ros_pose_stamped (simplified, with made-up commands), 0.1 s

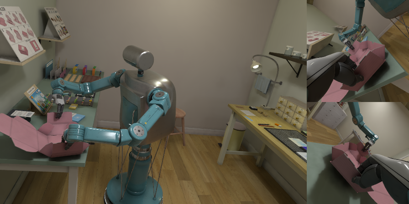R 559 -156 898, 20 24 -95, 8 96 26, 0, tips 16 40 123, 21 52 124, 6 52 124. L 607 194 898, 13 -30 -95, 18 95 -27, 0, tips 15 -39 124, 21 -51 125, 2 -51 124. Base. Camera 912 1225 1570, -57 -74 -34, -81 56 16
right_pose: {position: {x: 0.5592, y: -0.1556, z: 0.8981}, orientation: {x: 0.054, y: 0.986, z: 0.128, w: 0.095}}
right_gripper: {position: 0.0000}
right_thumb: {thumb_x: 0.0162, thumb_y: 0.0402, thumb_z: 0.1234}
right_index: {index_x: 0.0209, index_y: 0.0519, index_z: 0.1242}
right_middle: {middle_x: 0.0062, middle_y: 0.0516, middle_z: 0.1244}
left_pose: {position: {x: 0.6066, y: 0.1943, z: 0.8981}, orientation: {x: 0.079, y: 0.983, z: -0.144, w: 0.076}}
left_gripper: {position: 0.0000}
left_thumb: {thumb_x: 0.0150, thumb_y: -0.0394, thumb_z: 0.1237}
left_index: {index_x: 0.0206, index_y: -0.0508, index_z: 0.1253}
left_middle: {middle_x: 0.0016, middle_y: -0.0509, middle_z: 0.1241}
base: {forward: 0.0000, left: 0.0000, turn_left: 0.000}

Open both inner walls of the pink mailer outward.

right_pose: {position: {x: 0.5582, y: -0.1605, z: 0.8934}, orientation: {x: 0.055, y: 0.987, z: 0.118, w: 0.092}}
right_thumb: {thumb_x: 0.0192, thumb_y: 0.0723, thumb_z: 0.1067}
right_index: {index_x: 0.0190, index_y: 0.0309, index_z: 0.1126}
right_middle: {middle_x: 0.0054, middle_y: 0.0380, middle_z: 0.1158}
left_pose: {position: {x: 0.6074, y: 0.1991, z: 0.8940}, orientation: {x: 0.079, y: 0.985, z: -0.129, w: 0.077}}
left_thumb: {thumb_x: 0.0202, thumb_y: -0.0736, thumb_z: 0.1048}
left_index: {index_x: 0.0187, index_y: -0.0260, index_z: 0.1113}
left_middle: {middle_x: 0.0053, middle_y: -0.0390, middle_z: 0.1168}
base: {forward: 0.0001, left: 0.0001, turn_left: 0.000}
